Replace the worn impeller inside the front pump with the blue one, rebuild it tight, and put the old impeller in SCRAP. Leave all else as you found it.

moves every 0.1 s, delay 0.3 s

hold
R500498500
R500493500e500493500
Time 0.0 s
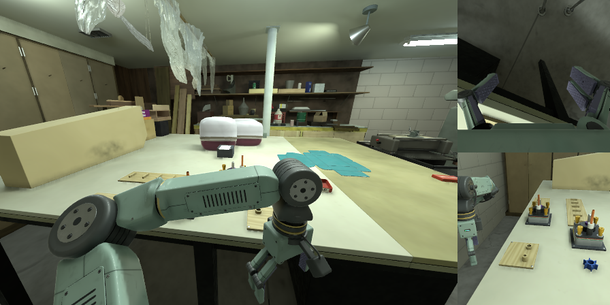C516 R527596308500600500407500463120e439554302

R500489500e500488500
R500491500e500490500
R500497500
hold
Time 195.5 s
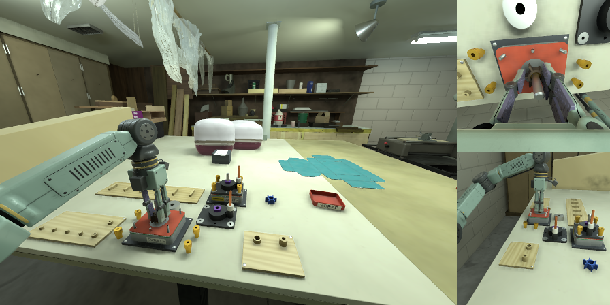C516 R443579344508600498597492478032e414552265

R500500500
R500499500
hold
R500499500
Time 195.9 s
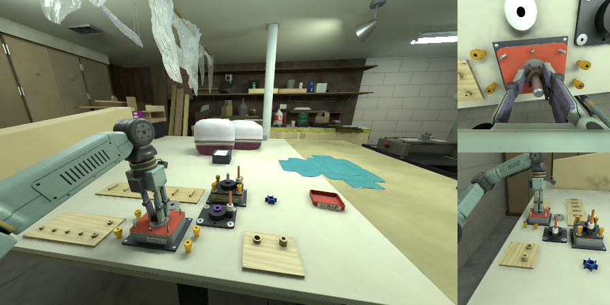C516 R443578343508600504597493477032e412553262

hold
R500499500
R500499500
hold
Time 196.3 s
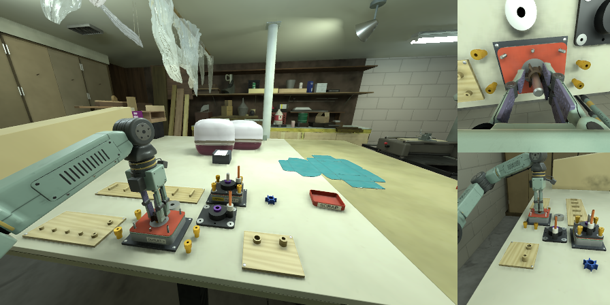C516 R443578343508600504597493477032e412553262

hold
R500499500
hold
R500499500
R500499500
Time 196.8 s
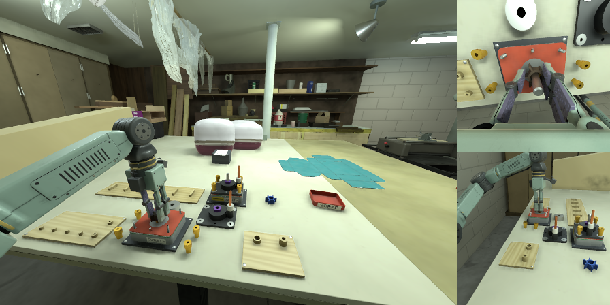C516 R443578343508600504597493477032e412553262

R500498500
R500498500
R500498500
hold
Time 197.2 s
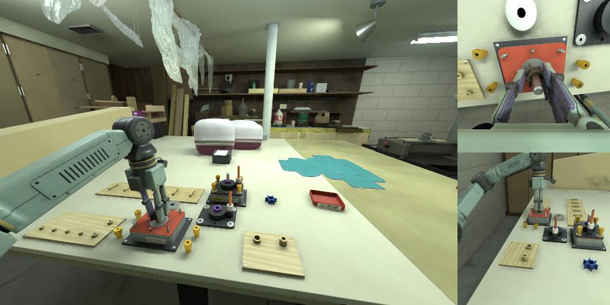C516 R443577343508600504597493477032e413552262

R500499500
R500498500
hold
R500499500
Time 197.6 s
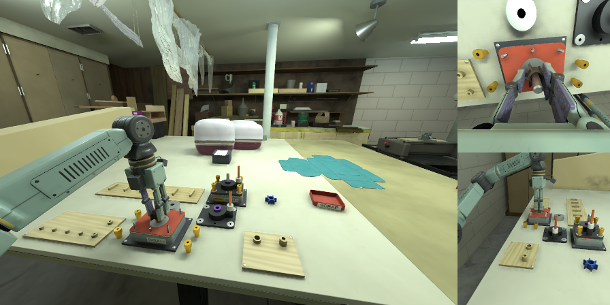C516 R443576343508600504597493477032e413552262

R500499500
R500498500
R500498500
hold
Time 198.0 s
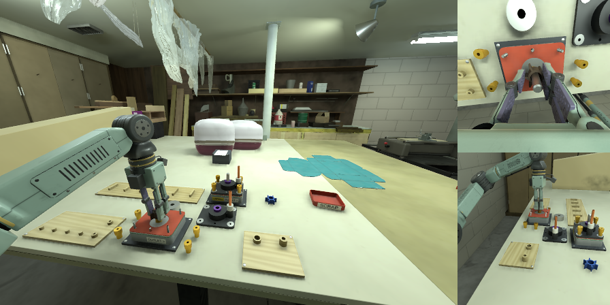C516 R443576343508600504597493477032e413552262

hold
R500491500498500504500
R499481500496500508500
R500475500497500507500
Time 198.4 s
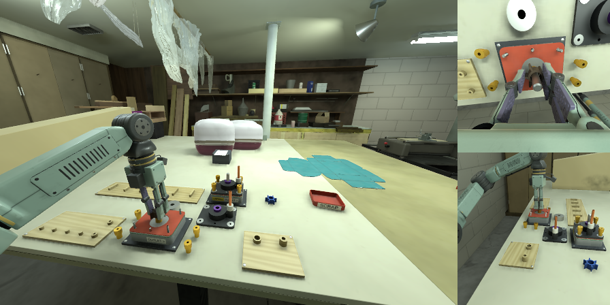C516 R443575343508600504597493477032e413551262

R501474500
R502477499
R505481498
R517489496
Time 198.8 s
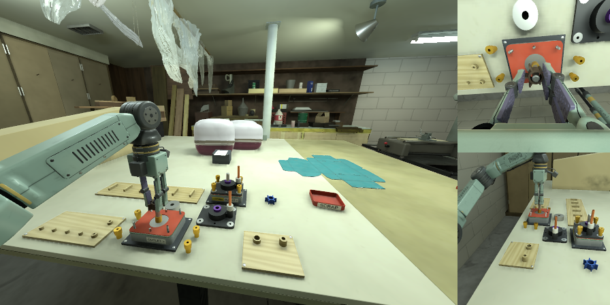C516 R443567343500600500597500477032e418545265

R530498493
R540506491
R545511489
R548516488e501503507
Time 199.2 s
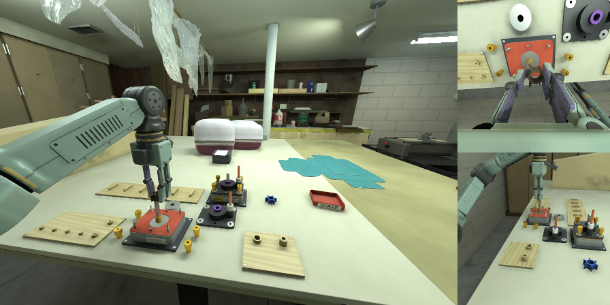C516 R448560342500600500597500477032e421541266

R548519488e499509514
R547520490499498499500e501508516
R545519495499495499500e505509523
R541516507500485499500e510510531
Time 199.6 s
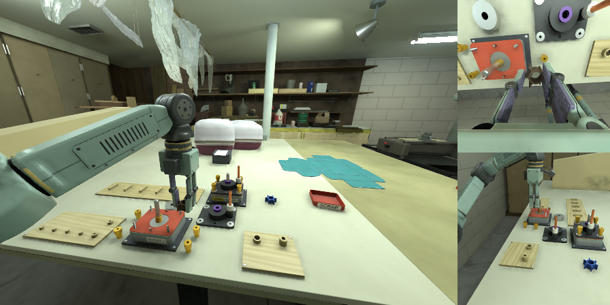C516 R468566337499600501597501477032e422540268

R537513518500475499500e516505533
R527508521500474499500e516504529
R516504518501481500500e511506522
R506502510501490500500e505505511
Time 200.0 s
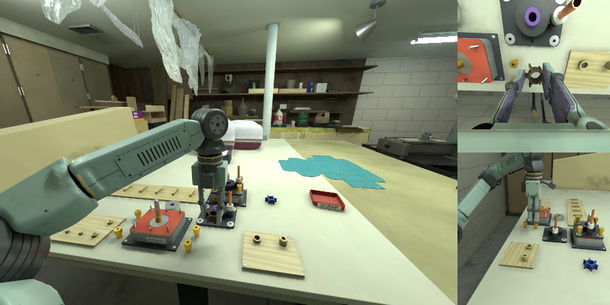C516 R487573337500600500600500494032e425544278

hold
hold
hold
B500500499
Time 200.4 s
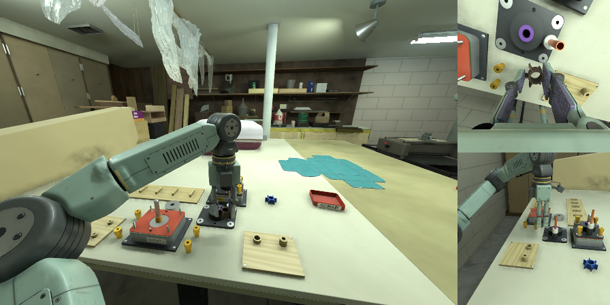C516 R494575343500600500598500518032e430545287

B500496492
B500490478
R502500501 B501484462
B501479449
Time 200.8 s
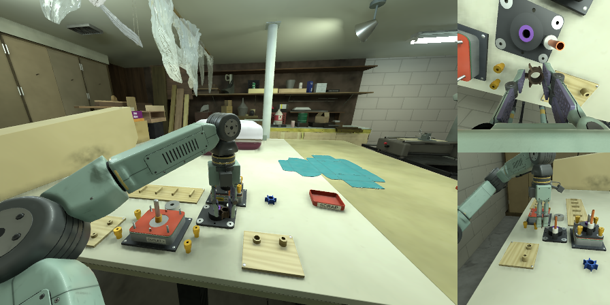C516 R493575343500600500598500518032e430546287

B500475439
B500473435
B500472435
B500473437
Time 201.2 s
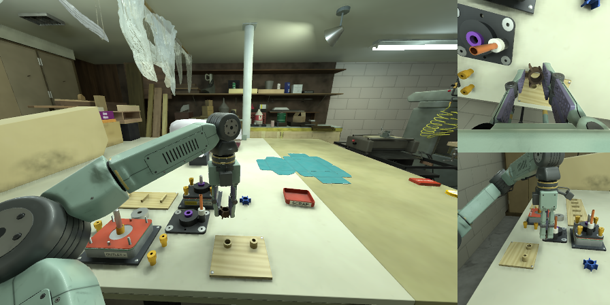C516 R494575344500600500598500517032e427546285

B500477445
B500483457
B500488471
B500495487
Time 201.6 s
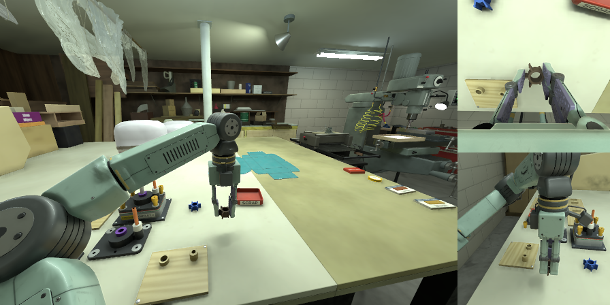C516 R493575343499600500598501517032e427545285

hold
hold
hold
hold
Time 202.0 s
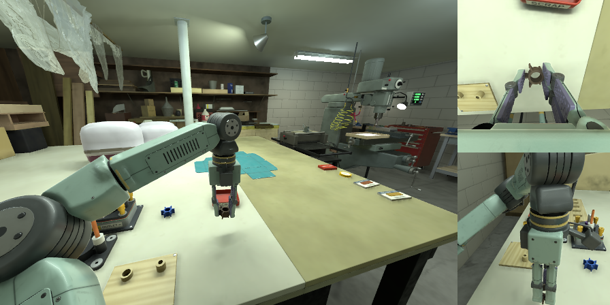C516 R493575344499600500598501517032e430545287

hold
hold
R499500510
R498500522
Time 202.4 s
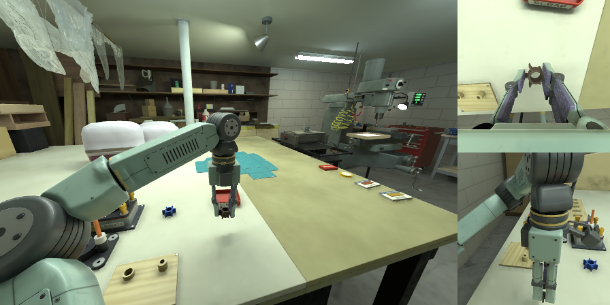C516 R493575344500600500598500517032e430545287

R496499536
R495499547
R495499551
R495499550
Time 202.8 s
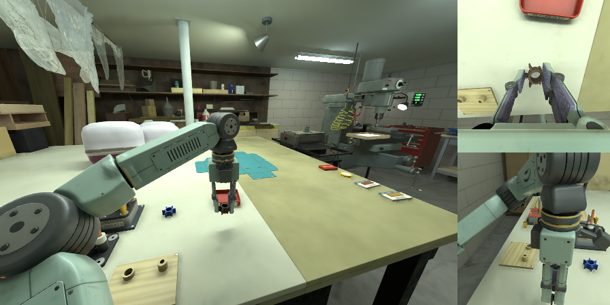C516 R493575350500600499598500517032e432546290

R496499540
R498500526
R499500513
hold
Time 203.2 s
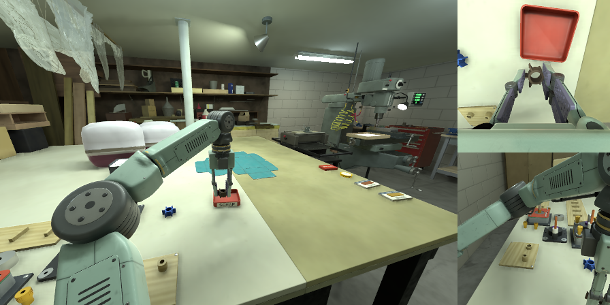C516 R491574371500600499598500517032e443547301

hold
hold
hold
hold
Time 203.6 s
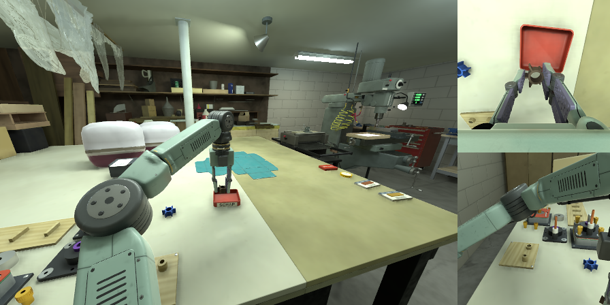C516 R490575376500600500598500517032e447548305

hold
R502502506500502500500
R505506513500504500500
R509510518500505500500
R510513519500506500500
R507517514501504500500
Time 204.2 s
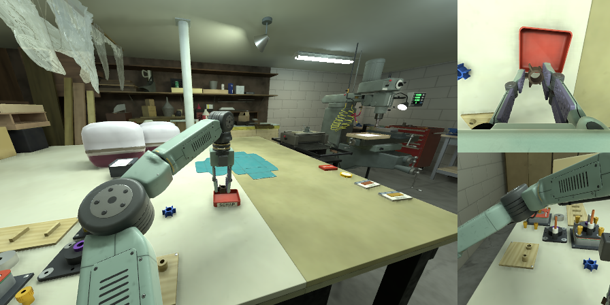C516 R491575378500600500599500515032e448548305

R504520508
R501518502
R500514500
R500508500
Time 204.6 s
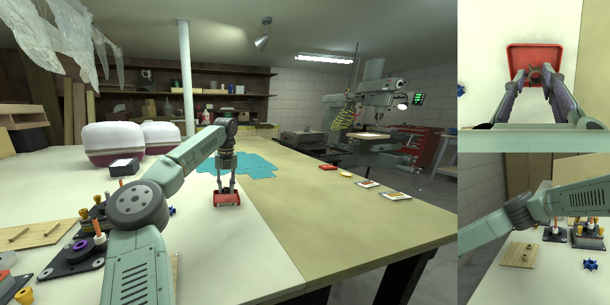C516 R494582385500600500600500509032e454552310

hold
hold
hold
R500501500
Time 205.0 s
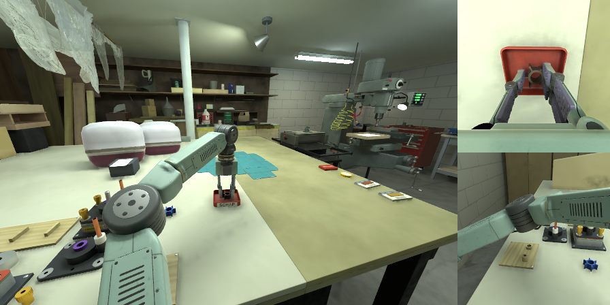C516 R495587385500600500600500509032e451554311

R499502500
R499504500
R500504500
R500504500
R500504500
R500500500
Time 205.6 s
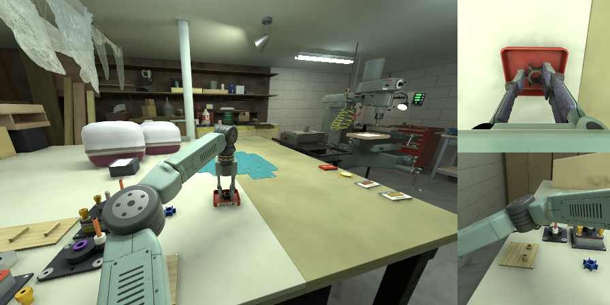C516 R494588385500600500600500509032e451555311

hold
hold
hold
hold
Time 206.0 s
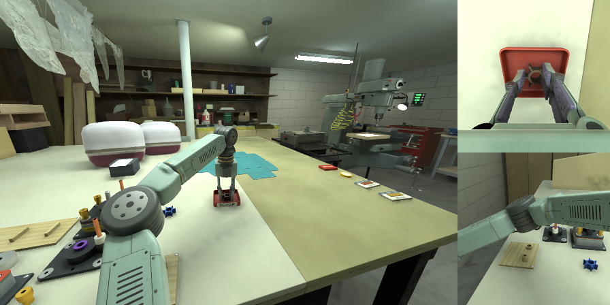C516 R494589385500600501600500509032e451555311

hold
R500500500500500500510
hold
hold
hold
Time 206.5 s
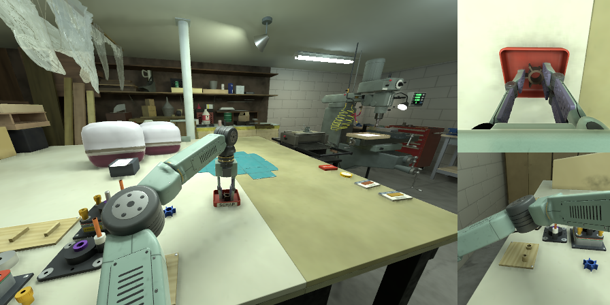C516 R494589385500600500600500509032e451555311

hold
hold
R500492500
R499483499
R498476498
